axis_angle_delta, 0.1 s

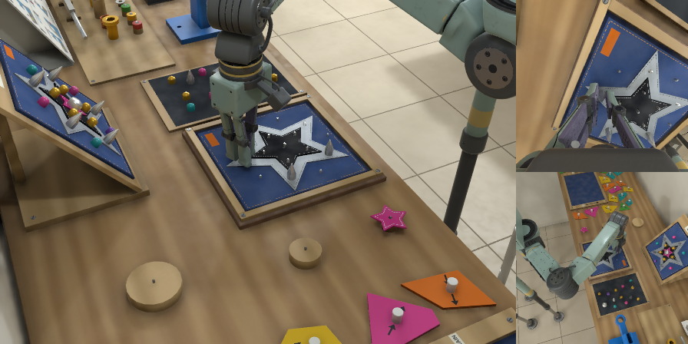R 652 -107 34, 0 0 -100, -91 -42 0, 12. Base. Camera 979 637 681, -32 -69 -65, -90 44 -2

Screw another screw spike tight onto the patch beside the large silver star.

position: 0.0 0.0 -0.1; rotation: 0.00 0.00 -1.00 28.0; gripper: 0.7
base: 0.0 0.0 0.0
